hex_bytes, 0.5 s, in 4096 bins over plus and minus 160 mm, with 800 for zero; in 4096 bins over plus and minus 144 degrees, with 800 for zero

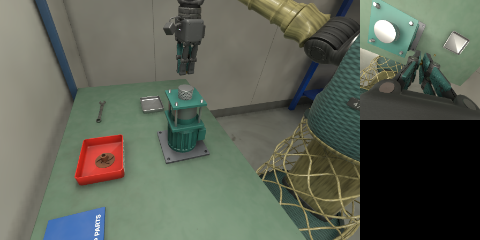R 28 217 562, -1 100 0, -42 -1 91, 8. Camera 1234, 3 61 79, 100 -5 0

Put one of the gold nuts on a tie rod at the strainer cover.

7D659C8DD8018017AAFFF
